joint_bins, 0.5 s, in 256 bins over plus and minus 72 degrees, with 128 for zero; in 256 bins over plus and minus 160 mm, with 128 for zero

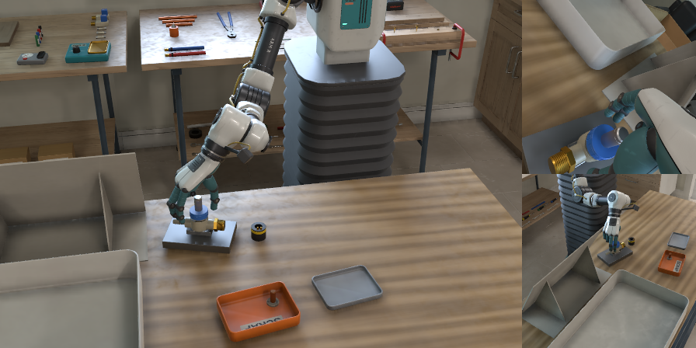R joints 28 24 79 -10 -90 59, 512 -497 81, 0 0 -100, 36 -93 -1, 71, tips 15 4 124, 24 90 126, 6 90 125, -10 40 66, -22 39 60. Torso joints 386. Base. Camera 1709 -544 945, -83 14 -54, 17 99 0

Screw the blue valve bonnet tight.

120 154 131 198 159 48 187 128 128 128 128 128 128 128 128 128 128 128 128 128 128 128 128 128 128 128
